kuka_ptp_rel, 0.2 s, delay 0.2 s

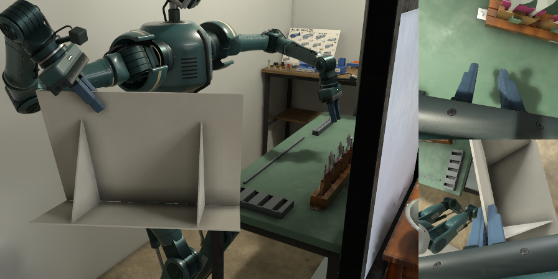R joints 118 108 -76 87 -64 115 -30, 259 -557 392, 37 46 -81, 47 -84 -26, 3. L joints 78 79 -89 103 79 -65 26, 460 421 135, 27 -1 -96, -1 -100 1, 30. Torso joints 411. Base. Camera 915 -1136 623, -52 78 -34, 84 55 -1

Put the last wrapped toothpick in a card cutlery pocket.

R: GRIP(0.0)
L: PTP_REL {A1 -1.59, A2 4.54, A3 0.31, A4 -3.71, A5 4.14, A6 2.14, A7 -9.12}
